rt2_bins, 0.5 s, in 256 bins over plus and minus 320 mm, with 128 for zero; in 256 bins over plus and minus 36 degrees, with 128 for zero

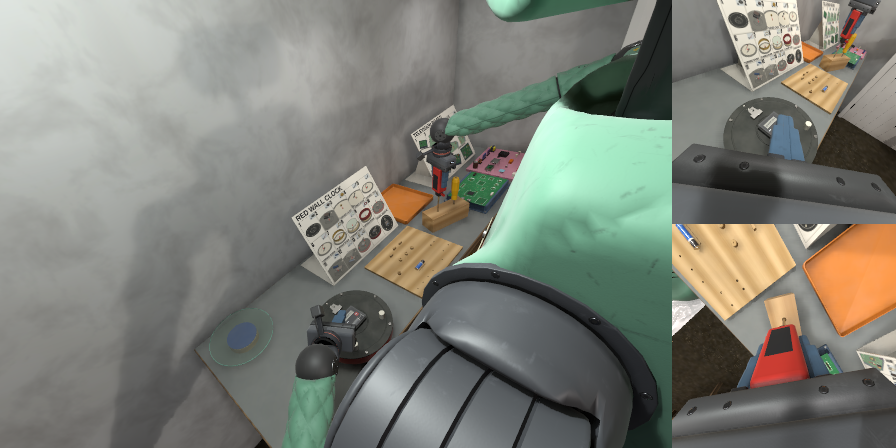R 577 -680 213, 2 0 -100, 93 -37 1, 42. L 492 -1 186, 45 -78 -42, -87 -50 0, 0. Base. Camera 68 314 888, 61 -52 -60, -72 -67 -16

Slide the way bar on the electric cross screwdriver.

0 128 128 137 128 128 128 181 128 128 128 128 128 128 255 128 128 128
